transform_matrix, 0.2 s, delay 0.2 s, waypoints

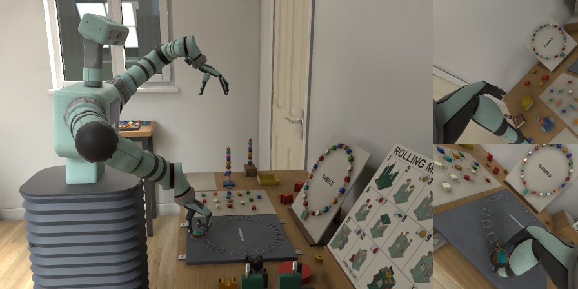R 374 -310 27, -15 9 -98, 99 -1 -15, 17, tips 13 19 104, 13 60 105, 6 37 61. L 457 134 392, 0 0 -100, -100 0 0, 81, tips 13 10 103, 18 -89 104, 3 -90 105. Base. Camera 352 -1386 567, 7 97 -24, 100 -8 -1
right matrix: 0.018 0.988 -0.151 0.374 0.996 -0.005 0.087 -0.310 0.085 -0.152 -0.985 0.027; gripper: 0.017; thumb: 0.013 0.019 0.104; index: 0.013 0.060 0.105; middle: 0.006 0.037 0.061
left matrix: 0.001 -1.000 -0.003 0.457 -1.000 -0.001 0.000 0.134 0.000 0.003 -1.000 0.392; gripper: 0.081; thumb: 0.013 0.010 0.103; index: 0.018 -0.089 0.104; middle: 0.003 -0.090 0.105
base: 0.000 0.000 0.000

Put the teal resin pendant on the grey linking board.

right matrix: 0.013 1.000 -0.003 0.372 1.000 -0.013 -0.006 -0.309 -0.006 -0.002 -1.000 0.024; gripper: 0.013; thumb: 0.013 0.020 0.104; index: 0.014 0.056 0.105; middle: 0.006 0.037 0.058
left matrix: 0.001 -1.000 -0.001 0.457 -1.000 -0.001 0.000 0.134 0.000 0.001 -1.000 0.392
base: 0.001 0.000 0.001
